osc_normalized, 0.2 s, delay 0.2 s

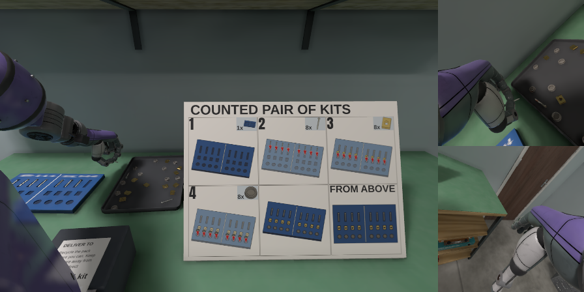R 332 -398 239, 18 0 -98, 98 0 18, 96, tips 15 -12 123, 21 106 124, 4 106 125, -13 107 122. L 349 671 46, 14 8 -99, -86 -48 -16, 0, tips 18 -39 106, 20 -52 108, 7 -44 65, -10 -42 58. Base. Head 45 27. Camera 195 65 369, 63 63 -45, 71 -71 0

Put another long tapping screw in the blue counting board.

[0.000, 0.000, 0.000, 0.000, 0.000, 0.000, -1.00, 0.000, 0.000, 0.000, 0.000, 0.000, 0.000, 0.000, 0.000, 0.000, 0.000, 0.000, 0.000, -0.114, -0.015, -0.008, -0.001, 0.004, -0.467, 1.00, 0.000, 0.000, 0.000, 0.000, 0.000, 0.000, 0.000, 0.000, 0.000, 0.000, 0.000, 0.000, 0.000, 0.000, 0.000, 0.000, 0.000]
